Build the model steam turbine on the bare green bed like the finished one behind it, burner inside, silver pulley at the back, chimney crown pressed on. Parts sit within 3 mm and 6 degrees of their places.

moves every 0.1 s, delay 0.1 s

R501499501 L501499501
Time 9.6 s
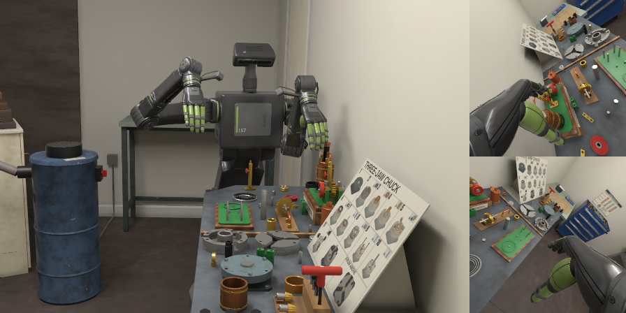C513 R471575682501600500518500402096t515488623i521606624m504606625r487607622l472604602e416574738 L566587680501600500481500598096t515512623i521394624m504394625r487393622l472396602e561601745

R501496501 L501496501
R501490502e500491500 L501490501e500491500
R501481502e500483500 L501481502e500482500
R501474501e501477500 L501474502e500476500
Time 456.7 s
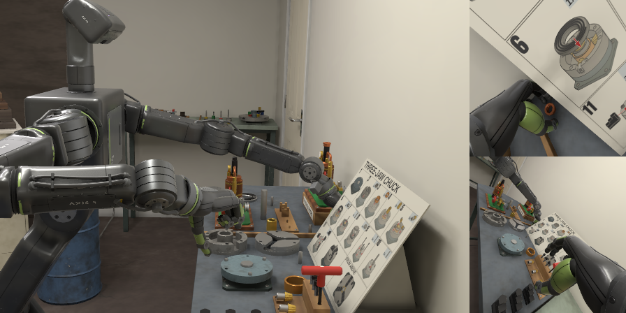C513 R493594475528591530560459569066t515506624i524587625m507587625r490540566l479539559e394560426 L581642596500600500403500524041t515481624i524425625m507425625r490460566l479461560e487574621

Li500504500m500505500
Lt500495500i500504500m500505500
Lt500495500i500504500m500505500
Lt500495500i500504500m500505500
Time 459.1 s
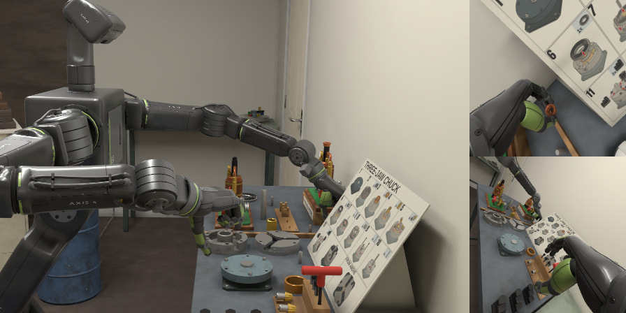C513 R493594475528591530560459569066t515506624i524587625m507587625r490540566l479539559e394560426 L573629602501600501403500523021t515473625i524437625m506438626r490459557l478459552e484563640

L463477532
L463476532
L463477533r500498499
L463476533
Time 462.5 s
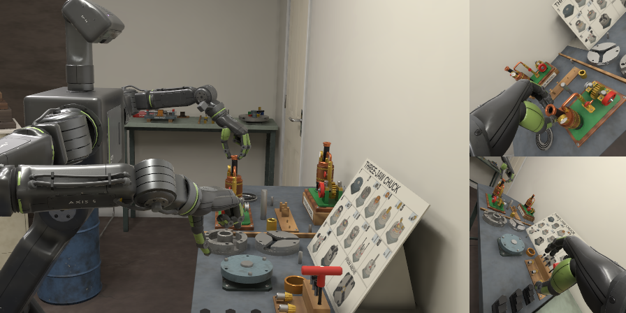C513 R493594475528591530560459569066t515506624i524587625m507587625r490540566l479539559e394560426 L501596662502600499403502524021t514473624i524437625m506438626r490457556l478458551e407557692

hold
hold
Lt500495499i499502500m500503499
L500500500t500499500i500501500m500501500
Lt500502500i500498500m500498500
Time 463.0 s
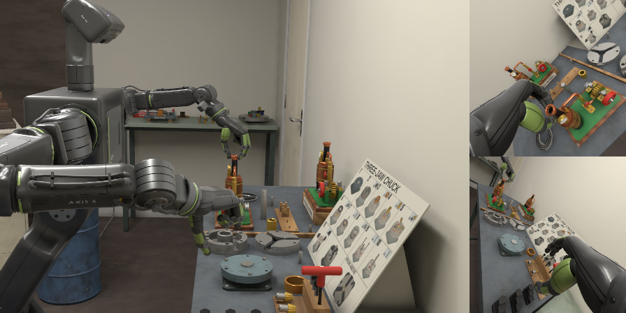C513 R493594475528591530560459569066t515506624i524587625m507587625r490540566l479539559e394560426 L502596662502600499403502524021t514473624i524437625m506437626r490457556l478458551e407557692

L499499501t500502500i500498500m500498500
L498495500500500501500
L498491500500500502500i500499500m500499500
L498491499t500499500
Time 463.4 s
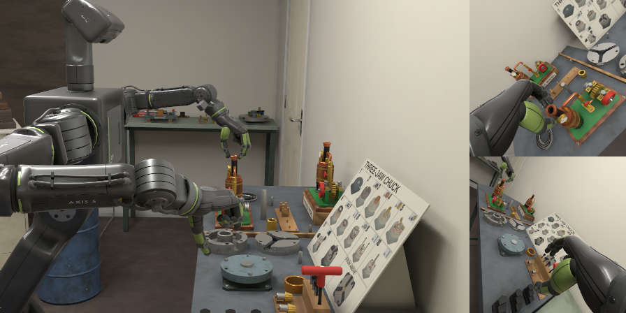C513 R493594475528591530560459569066t515506624i524587625m507587625r490540566l479539559e394560426 L501595662501600499403501524025t514475624i524435625m506435626r490457556l478458551e407557692

L499493499501500501500
Li500499500m500497500r500500503l500501501
Lt501499500r500502506l501502505
Li500498500r500504505l500501504
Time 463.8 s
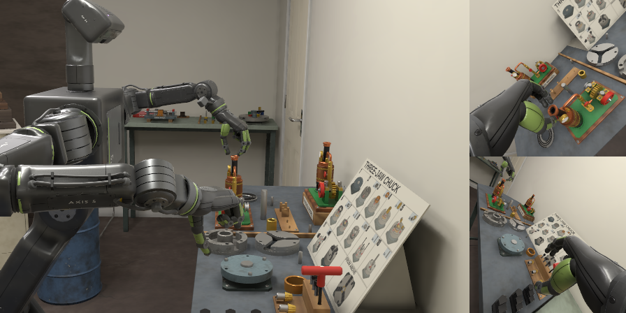C513 R493594475528591530560459569066t515506624i524587625m507587625r490540566l479539559e394560426 L501593662500600500403500524026t514475624i524434625m506434626r490457557l478459552e408556692

Lm500499499r500502505l500501503
Lr500499503l500500502
Lr500499503
Lt500494500i500504500m500506500r500501503l501501504
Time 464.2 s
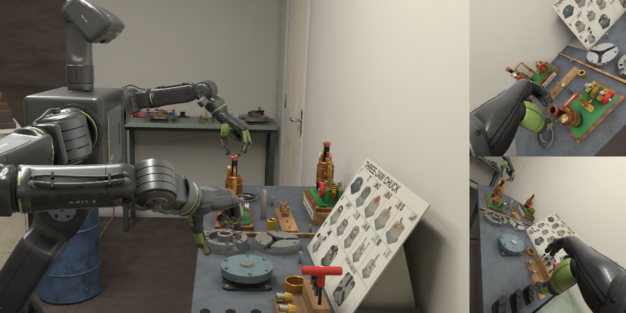C513 R493594475528591530560459569066t515506624i524587625m507587625r490540566l479539559e394560426 L501593662500600500403500524027t515474624i524432625m506432625r490459563l478460556e408556692

Lt500489500i500510500m500511500
Li500510500
Lt500497499i500501500m500501499
Lt501493498i499502499m500503499r500499498l500499498
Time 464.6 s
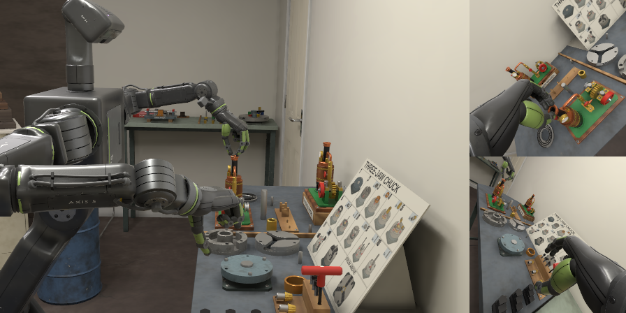C513 R493594475528591530560459569066t515506624i524587625m507587625r490540566l479539559e394560426 L501593662500600500403500524008t515464624i524441625m506442625r490460566l479461559e408556692

Lt500500499i499500500m500501500r500499500l500499500
Lt500496500i500503500m500504500r500500499l500500499
Lt500495499i500504500m500503499r500500497l500500497
Li500503499r500500497l501500497
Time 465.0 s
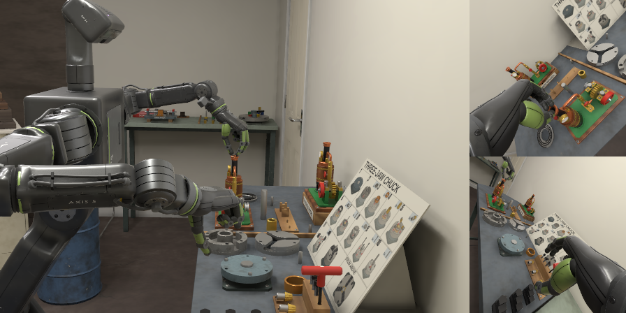C513 R493594475528591530560459569066t515506624i524587625m507587625r490540566l479539559e394560426 L501593662500600500403500524004t515462623i523442625m506444625r490460565l478461559e408556692

Lt500502501i500501501m500500501r500500502l500500502
Lt500502501i500499501m500500501r500500503l500500503
Lt499505502i501500501m500499501r500500503l500500503
hold
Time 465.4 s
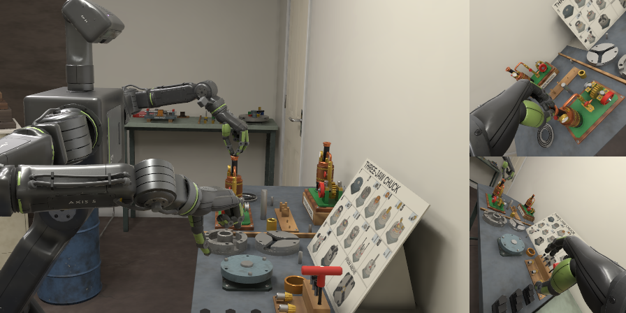C513 R493594475528591530560459569066t515506624i524587625m507587625r490540566l479539559e394560426 L501593662500600500403500524003t515462624i524443626m506444625r490460566l478461559e408556692

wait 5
L499503500
L499506500
L499508500
L498510501
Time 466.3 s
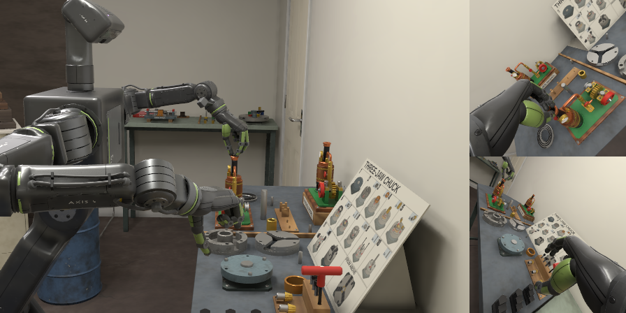C513 R493594475528591530560459569066t515506624i524587625m507587625r490540566l479539559e394560426 L501593661501600500403501524004t515463624i524445625m506444625r490460566l479461559e407557692

L498512501i500499500
L499514501t501499500i500498500m500499501
L499516502
L498516502m501498502
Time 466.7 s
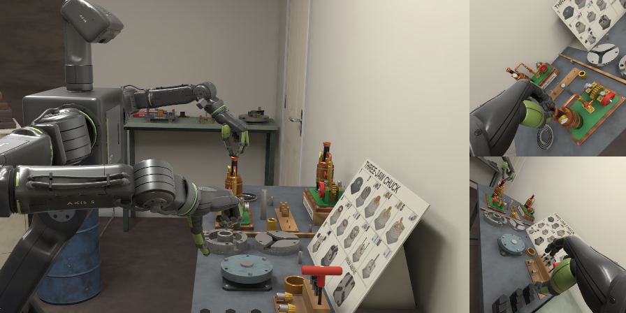C513 R492594475528591531560459569066t515506624i524587625m507587625r490540566l479539559e394560426 L501593661502600500403502524004t514464625i524445625m506445624r490460566l479461559e407557692

L498517502
hold
Lt502498500i500498502m501497502
hold
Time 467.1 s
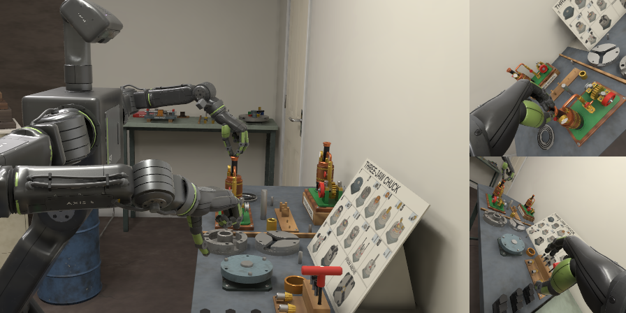C513 R492594475528591531560459569066t515506624i524587625m507587625r490540566l479539559e394560426 L501593661503600501403503524004t514464625i524445624m506445624r490460566l479461559e407557692

Lt503498499i500497502m500496502
hold
L498517503500500504500i500496501m500496502
Li501495501
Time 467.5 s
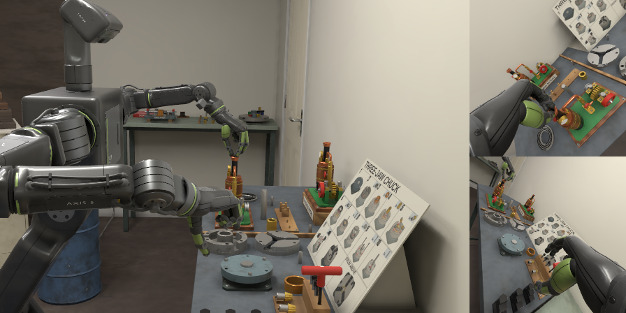C513 R492594475528591531560459569066t515506624i524587625m507587625r490540566l479539559e394560426 L501593661503600500403503524003t514463624i523445625m506445625r490460566l479461559e407557692

hold
L498516502t503497500i501495502m500495503
L499508502500500502500
L500501501500500501500t501497500i501498501m500499501
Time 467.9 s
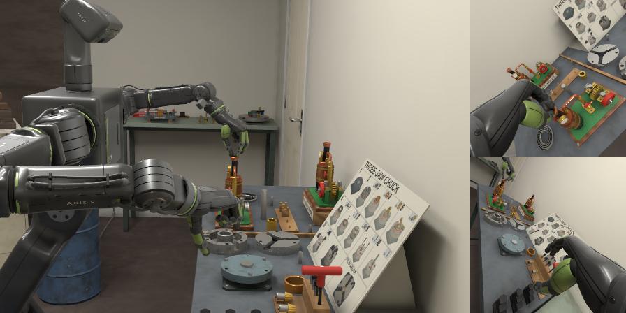C513 R492594475528591530560459569066t515506624i524587625m507587625r490540566l479539559e394560426 L501593661502600500403502524003t515463624i523445625m506444625r490460566l479461559e407557692

L500499501t500495498i500501499m500502499r500500497l500500498
L500498500t498502500i501500499m500500499r500500501l501500500
L500498500r500500501
Li500499501l500500501
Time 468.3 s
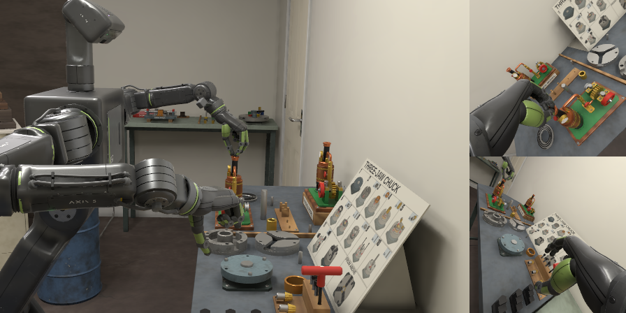C513 R493594475528591530560459569066t515506624i524587625m507587625r490540566l479539559e394560426 L501593661502600500403502524001t516460623i524444625m506444625r490460565l479461559e407557692

hold
hold
Lt500507501i500494500m500493501
L500501501500500501500t500516500i500487499m500485500
L500501501500500502500i500486500m500486500
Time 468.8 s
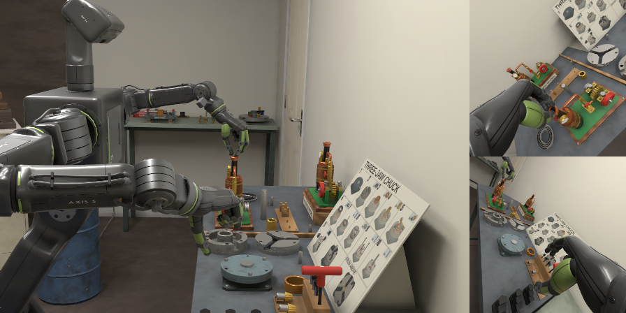C513 R493594475528591530560459569066t515506624i524587625m507587625r490540566l479539559e394560426 L501593661502600500403502524006t515464624i523442626m506442625r490460566l478461559e407557692

Lm500491500
L500500500
Lt500501500
hold
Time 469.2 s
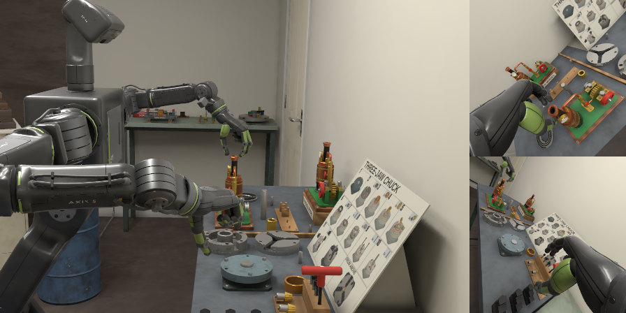C513 R493594475528591530560459569066t515506624i524587625m507587625r490540566l479539559e394560426 L501593662500600500403500524035t515478624i523429626m506428625r490460566l478461559e408556692

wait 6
L500503500
L500507499
L499509499500500501500
L500507500
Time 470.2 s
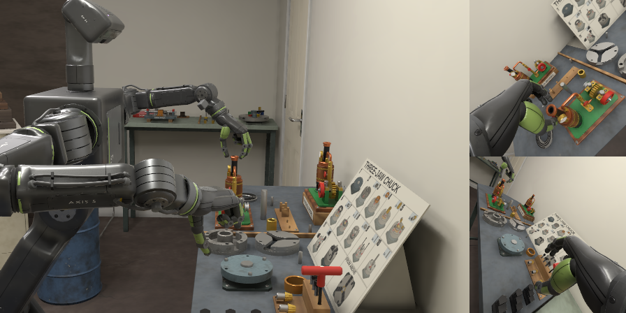C513 R493594475528591530560459569066t515506624i524587625m507587625r490540566l479539559e394560426 L501595661500600500403500524035t515479624i523429626m506428625r490460566l478461559e407556692

L500503500
hold
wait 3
Lt500495500i500506500m500505500
hold
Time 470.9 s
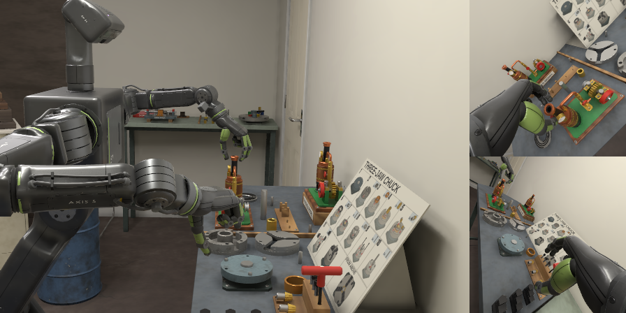C513 R493594475528591530560459569066t515506624i524587625m507587625r490540566l479539559e394560426 L501597661499600500403499524035t515479624i523429626m506428625r490460566l478461559e407556692

Li500506500m500505500
Lt500496500i500506500m500505500
Lt500497500i500506500m500505500
Lt500496500i500506500m500505500
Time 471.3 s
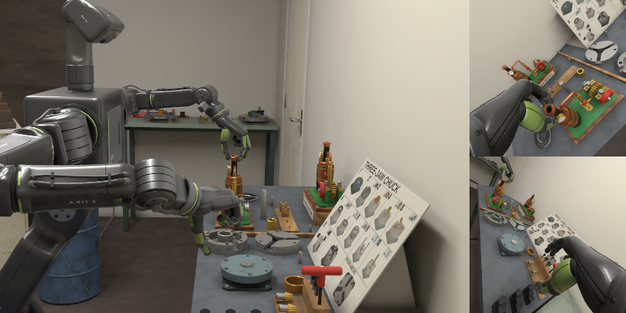C513 R493594475528591530560459569066t515506624i524587625m507587625r490540566l479539559e394560426 L501597661499600500403499524024t515473624i523435626m506434625r490460566l478461559e407556692

Lt500498499i500502499m500501499
Lt501493498i500503498m500502498r500500498l501500498
Lt501492498r500500497
Li499504499m500503499l501500497
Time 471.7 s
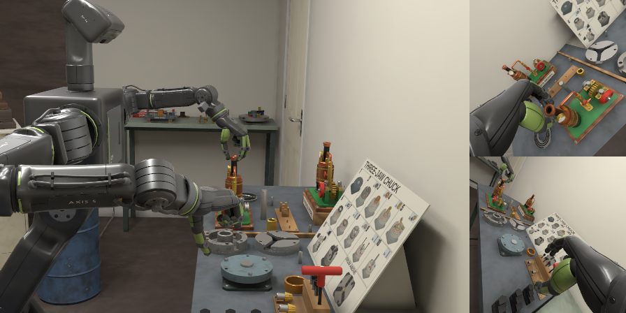C513 R493594475528591530560459569066t515506624i524587625m507587625r490540566l479539559e394560426 L501597661499600500403499524021t515473624i524438625m506436625r490460566l479461559e407556692

L500499500r500500497
Lr500500497l500500498
Lr500500497l500500498
L500498500
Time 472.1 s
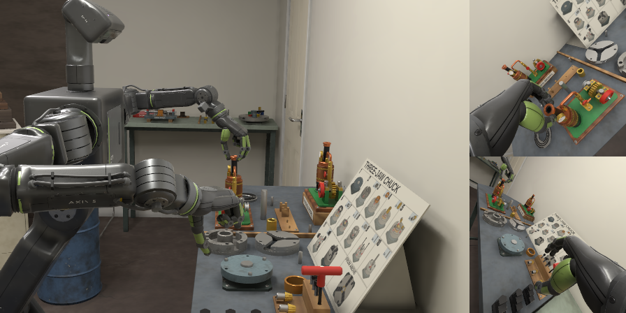C513 R493594475528591530560459569066t515506624i524587625m507587625r490540566l479539559e394560426 L501597661499600500403499524019t515472624i524438625m506436625r490460562l479461556e407556692

L500497500r500500497l500499498
L500495500
hold
L499497500r500499499l500499499
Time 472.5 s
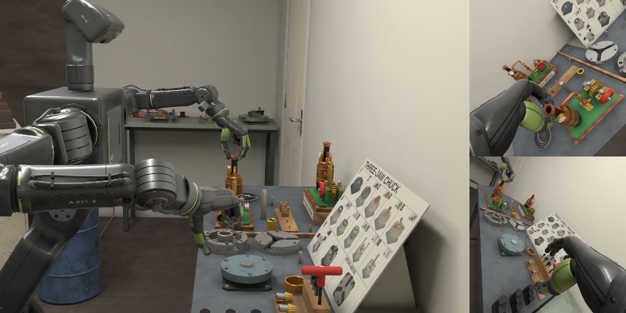C513 R493594475528591530560459569066t515506624i524587625m507587625r490540566l479539559e394560426 L501596662499600500403499524019t515472624i524438625m506436625r490460559l479460554e408556692

hold
L500498499
Lt500493499r499499499
hold
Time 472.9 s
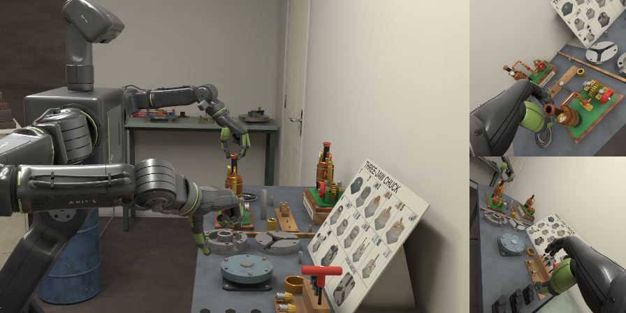C513 R493594475528591530560459569066t515506624i524587625m507587625r490540566l479539559e394560426 L501596661499600500403499524019t515472624i524438625m506436625r490459558l478459553e407556692

hold
L500500500
L500502500
L499503500
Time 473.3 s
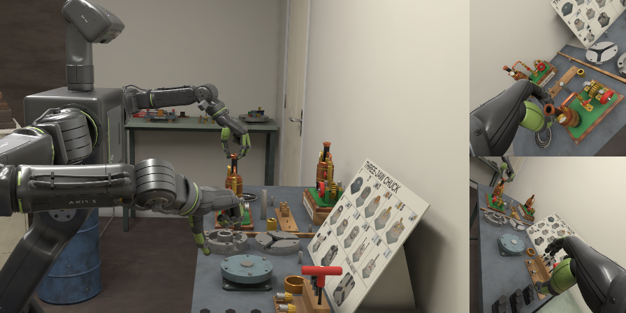C513 R493594475528591530560459569066t515506624i524587625m507587625r490540566l479539559e394560426 L501596661499600500403499524019t515472624i524438625m506436625r490458558l478459553e408556692

L499502500
hold
L500500500
hold
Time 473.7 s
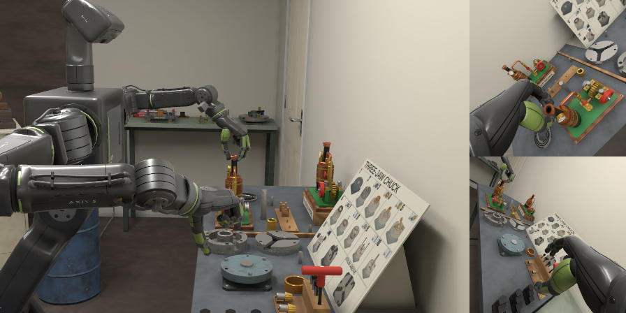C513 R493594475528591530560459569066t515506624i524587625m507587625r490540566l479539559e394560426 L501597661499600500403499524019t515472624i524438625m506436625r490458558l478459553e407556692

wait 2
L500499500t500497499i500502499m500502499
Lt500501500i500501500m500501500
Lt500502500i500498500m500498500
L500498500t500504500i500495500m500495500
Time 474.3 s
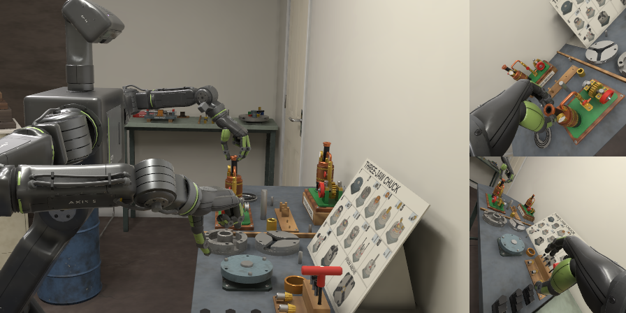C513 R493594475528591530560459569066t515506624i524587625m507587625r490540566l479539559e394560426 L501597661499600500403499524020t515473624i524438625m506436625r490458558l478459553e407556692

L499493500t500507500i500488500m500491500r500500502l500500502
L499487500m500492500r500502503
L499485500t500503500i500494500m500496500r500501506l501503503
L500485500l501502503
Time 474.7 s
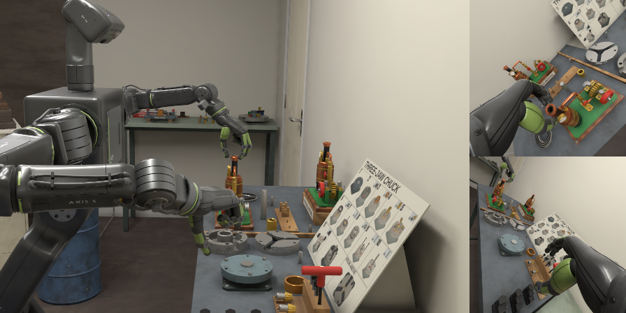C513 R493594475528591530560459569066t515506624i524587625m507587625r490540566l479539559e394560426 L501594662499600500403499524035t515479624i524428626m506428625r490459559l478459554e408556692

L500489500r500500504l500500503
L500492500l500499503
Lr500500502l500500502
hold
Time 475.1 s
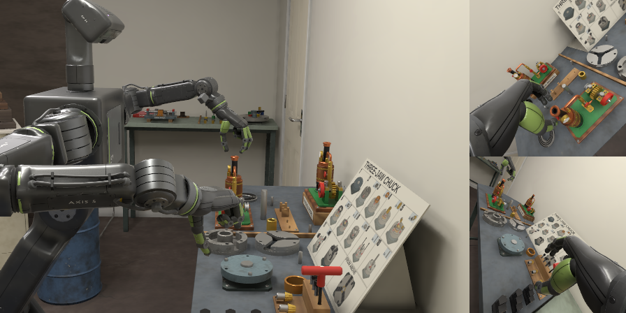C513 R493594475528591530560459569066t515506624i524587625m507587625r490540566l479539559e394560426 L501590662499600500403499524037t515479624i524427625m506428625r490460564l478460558e408556692

hold
Ll501500501
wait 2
L499489500t500512500i500488500m500488500
L495482502500500499500t500516500i500484500m500483500
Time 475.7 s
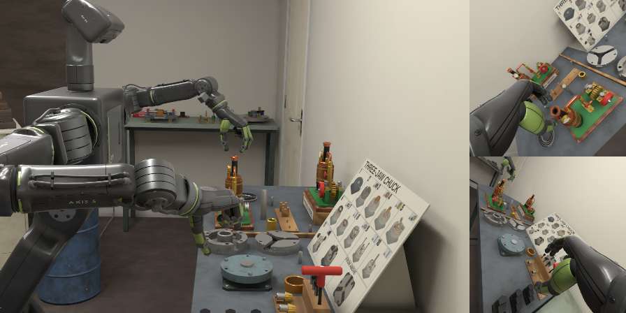C513 R493594475528591530560459569066t515506624i524587625m507587625r490540566l479539559e394560426 L501589662499600500403499524037t515479624i524427625m506427625r490460566l479461560e408556692

L483492508499497495500e475514498
L469509515499494491500e451526495
L461521519498493489500e437532488
L460526519498494488500i500499500e433530480
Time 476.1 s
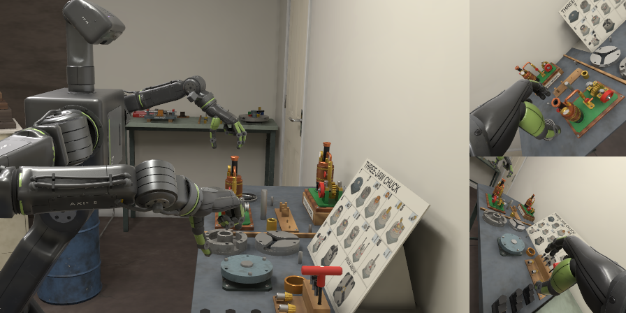C513 R493594475528591530560459569066t515506624i524587625m507587625r490540566l479539559e394561426 L492589666508600499402508518069t515495624i524411626m506411625r490460566l479461560e398561691

L461530519498494489500e434530472
L462530518499493489500e437527465
L462530518499493489500e442526458
L462530518498493490500e447526453
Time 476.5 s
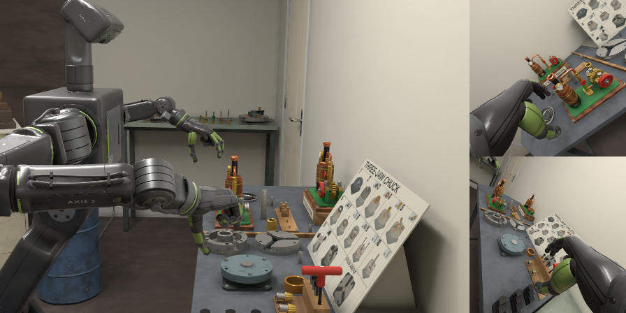C513 R493594475528591530560459569066t515506624i524587625m507587625r490540566l479539559e394560426 L476601673526597499404526509070t515495624i524411626m506411625r490460566l479461560e371574679

L467528516498494490500e457513457
L472527515499495492500e466495468
L481525511499497495500e478482484
L489522507500498497500e489482494
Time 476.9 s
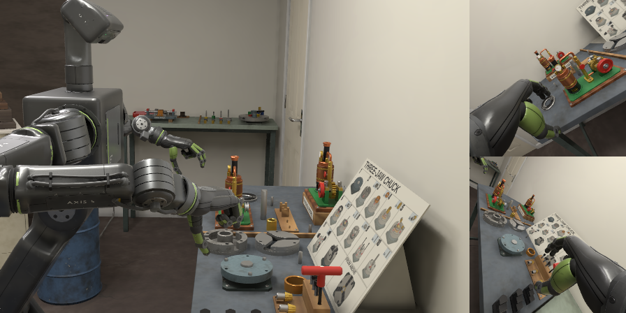C513 R492594475528591530560459569066t515506624i524587625m507587625r490540566l479539559e394560426 L462613679539592499408539500070t515495624i524411626m506411625r490460566l479461560e352579661

L496517503e496487500
L500512501e499494502
L501506500e501498502
Le500498501
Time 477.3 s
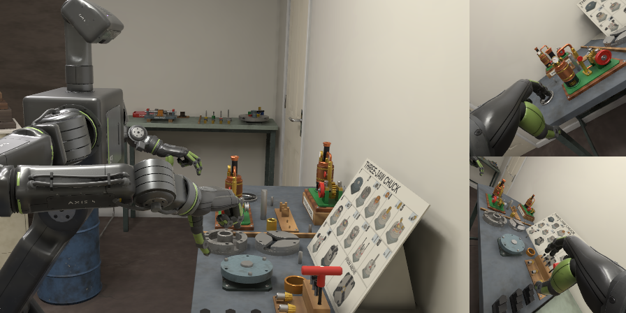C513 R493594475528591530560459569066t515506624i524587625m507587625r490540566l479539559e394560426 L461619680541591500409541499070t515495624i524411626m506411625r490460566l479461560e349574660

L501499500
hold
hold
hold
hold
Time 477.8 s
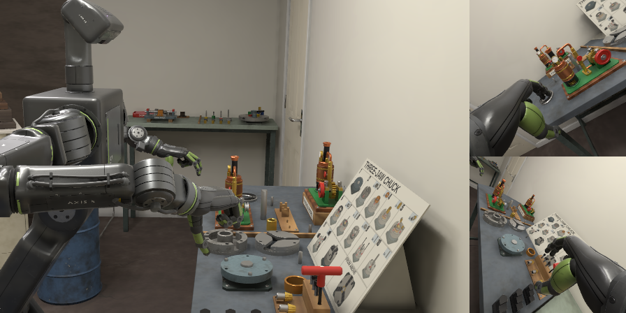C513 R492594475528591530560459569066t515506624i524587625m507587625r490540566l479539559e394560426 L461619680541591500409541500070t515495624i524411626m506411625r490460566l479461560e349573660

hold
L502500500
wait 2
L501500501
hold
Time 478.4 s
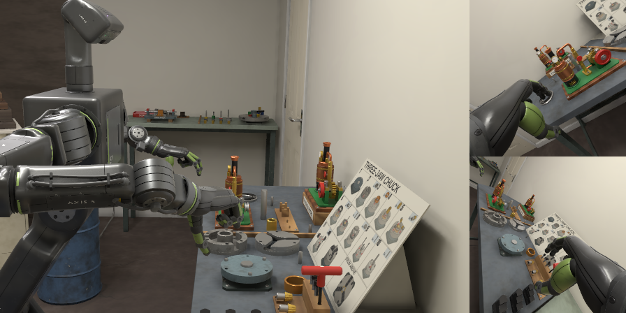C513 R492594475528591530560459569066t515506624i524587625m507587625r490540566l479539559e394560426 L461619680541591500409541500070t515495624i524411626m506411625r490460566l479461560e349573661

hold
hold
hold
hold
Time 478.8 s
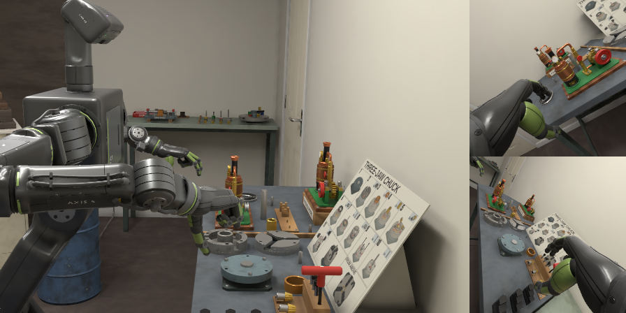C513 R492594475528591530560459569066t515506624i524587625m507587625r490540566l479539559e394560426 L461620680541591500409541500070t515495624i524411626m506411625r490460566l479461560e349573661

hold
